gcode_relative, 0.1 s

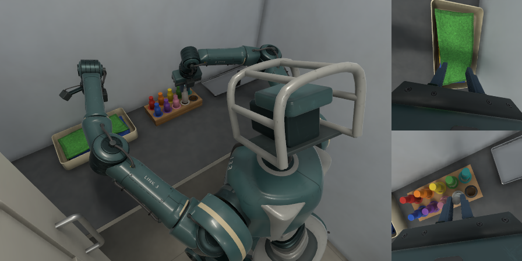R 548 -176 116, 34 -15 -93, -40 -92 0, 18. L 647 189 154, 23 14 -96, 91 -39 16, 44. Base. Camera -73 391 781, 47 -47 -75, -72 -69 -2

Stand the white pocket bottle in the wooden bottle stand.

T1 G91 G1 X0.3 Y-0.2 Z-2.1 A0.0 B0.0 C0.0 S12.7
